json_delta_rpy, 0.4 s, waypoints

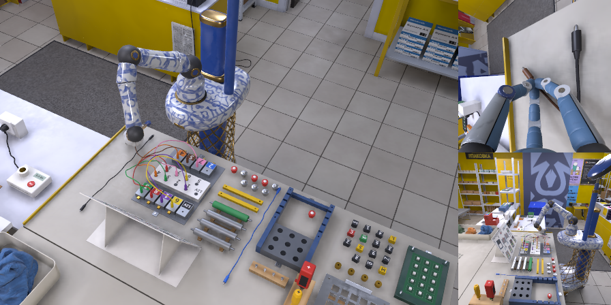R 384 -129 863, -44 -50 -74, 48 56 -67, 0, tips 0 -6 148, 7 4 148, -7 4 148. Base. Camera 1516 964 2382, -62 -31 -72, -49 87 4

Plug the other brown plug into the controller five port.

{"arm": {"position": {"x": 0.3, "y": 0.0, "z": 33.7}, "grip": 0.04, "thumb": {"thumb_x": 0.0, "thumb_y": 15.0, "thumb_z": -8.0}, "index": {"index_x": -17.8, "index_y": -10.2, "index_z": -11.8}, "middle": {"middle_x": 16.1, "middle_y": -8.9, "middle_z": -11.0}}, "base": {"forward": -0.1, "left": -0.1, "turn_left": 0.0}}
